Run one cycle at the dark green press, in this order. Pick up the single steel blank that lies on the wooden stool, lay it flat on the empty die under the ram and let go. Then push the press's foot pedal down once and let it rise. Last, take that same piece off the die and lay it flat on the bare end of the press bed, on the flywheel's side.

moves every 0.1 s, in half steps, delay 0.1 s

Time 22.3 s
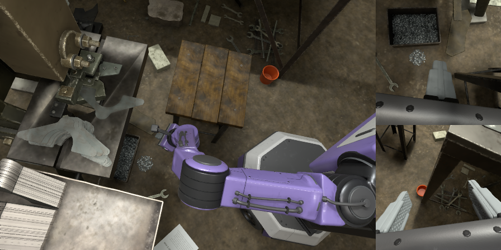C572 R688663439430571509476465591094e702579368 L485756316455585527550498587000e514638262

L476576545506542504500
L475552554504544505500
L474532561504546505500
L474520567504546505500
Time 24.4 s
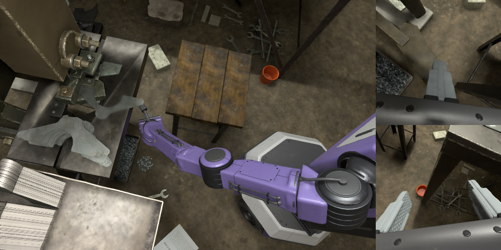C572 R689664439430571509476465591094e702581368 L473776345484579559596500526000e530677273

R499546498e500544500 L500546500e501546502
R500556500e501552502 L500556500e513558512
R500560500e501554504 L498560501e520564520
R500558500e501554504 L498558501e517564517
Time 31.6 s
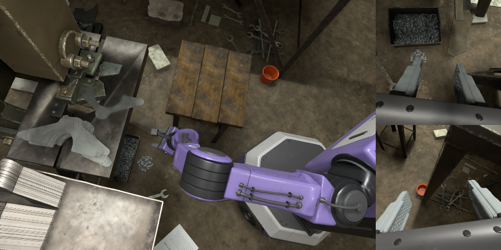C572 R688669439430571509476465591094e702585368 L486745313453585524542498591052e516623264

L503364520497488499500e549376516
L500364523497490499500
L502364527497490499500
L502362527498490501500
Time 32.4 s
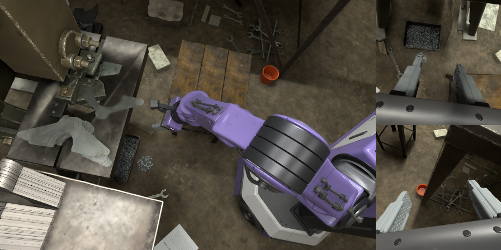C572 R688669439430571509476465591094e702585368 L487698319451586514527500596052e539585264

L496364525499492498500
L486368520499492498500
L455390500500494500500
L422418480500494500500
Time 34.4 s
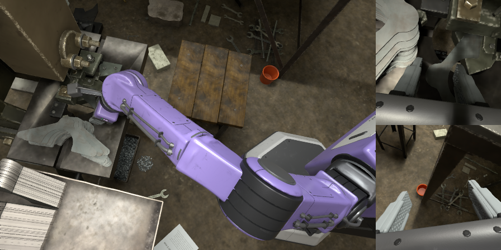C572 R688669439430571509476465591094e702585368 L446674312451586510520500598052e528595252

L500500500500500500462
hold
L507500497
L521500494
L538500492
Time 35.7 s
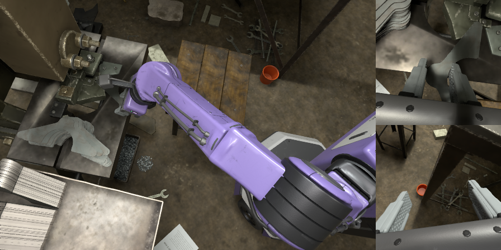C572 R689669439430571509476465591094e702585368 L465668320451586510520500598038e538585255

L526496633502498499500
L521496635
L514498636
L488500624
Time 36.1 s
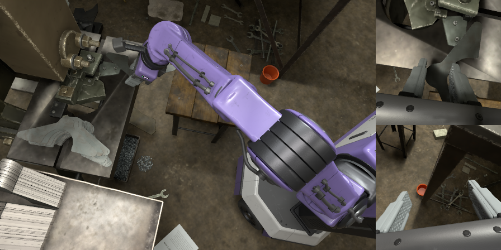C572 R688669439430571509476465591094e702585368 L469667343451587509519500598038e537590274

L449506604
L416512574
L403516543
L418516516
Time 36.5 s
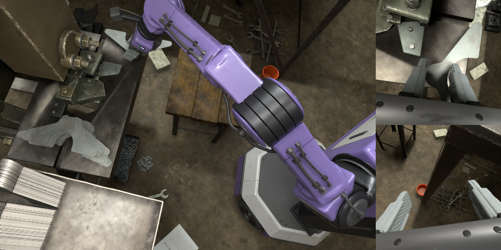C572 R688669439430571509476465591094e702585368 L461669361452587509519500598038e533605289

L446518499
L471520492
L488518490
L495514491
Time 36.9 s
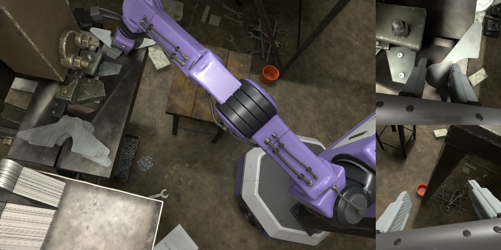C572 R688669439430571509476465591094e702585368 L452672361451587510519500598038e531612291

hold
L499502498500498500500
hold
hold
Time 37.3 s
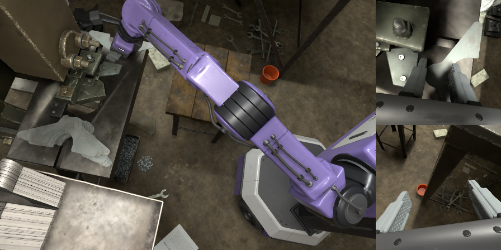C572 R688669439430571509476465591094e702585368 L451674361451587509519500598038e530612291

hold
L499500498500500500510
L499500498500500500505
hold
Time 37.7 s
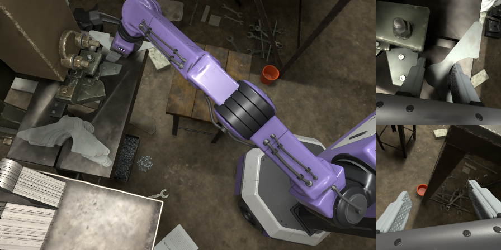C572 R688669439430571509476465591094e702585368 L451674361451587509518500598047e530612291

hold
L500500500
L501498502
L503490503
L509476501
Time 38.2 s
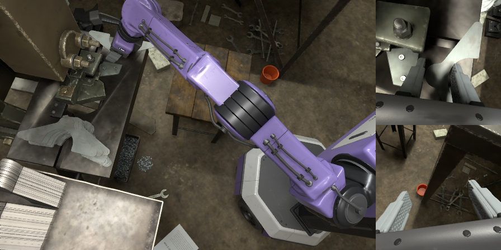C572 R688669439430571509476465591094e702585368 L451674361451587509518500598043e531612291

L529456498
L555436494e527428475
L578422490e538410465
L591414485e547404459
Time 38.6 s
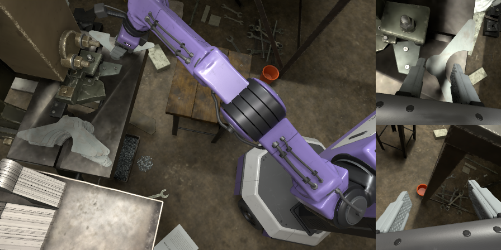C572 R688669439430571509476465591094e702585368 L459664360451586510518500598043e534602287

L595412480e549412454
L592412477e550420451
L582424480499500498540e546438457
L565440484499500498540
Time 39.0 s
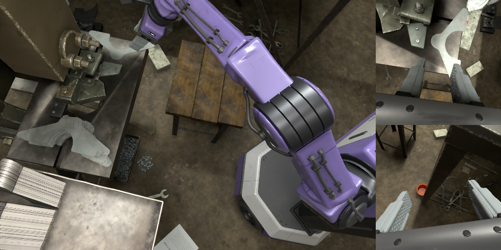C572 R688669439430571509476465591094e702585368 L475648357450586510518499598061e543587279

L541464491499500498533
L519482495
hold
hold
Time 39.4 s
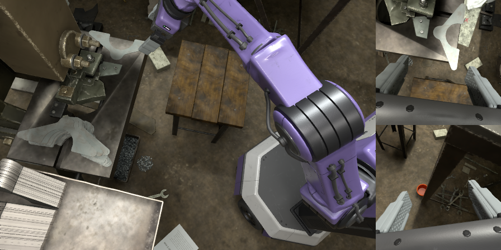C572 R688669439430571509476465591094e702585368 L481644355451587510518499598094e546583276

hold
hold
hold
hold
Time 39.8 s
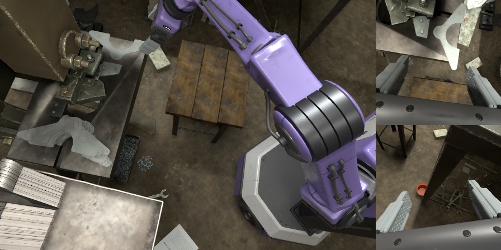C572 R688669439430571509476465591094e702585368 L481644355451587510518500598094e546583276

hold
hold
hold
hold
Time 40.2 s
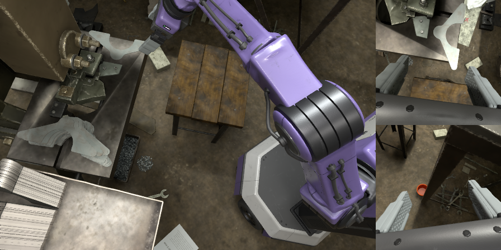C572 R688669439430571509476465591094e702585368 L481644355451587510518500598094e546583276

done
